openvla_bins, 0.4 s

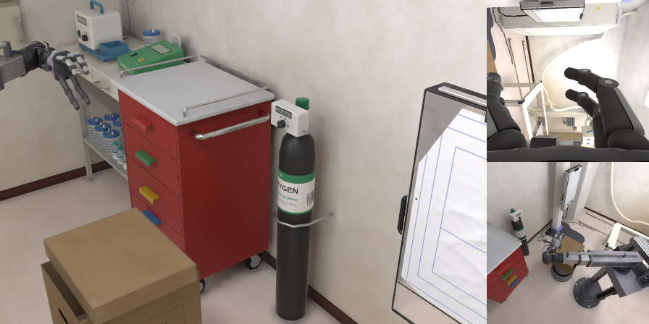R -479 -258 1671, 72 35 -60, 2 -87 -49, 84, tips 18 -96 133, 18 3 143, -18 3 143, -18 -103 129. Camera 1742, 0 -89 -46

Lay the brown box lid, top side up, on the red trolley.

128 156 143 129 128 129 177 128 124 126 128 128 128 128 128 128 128 129 130
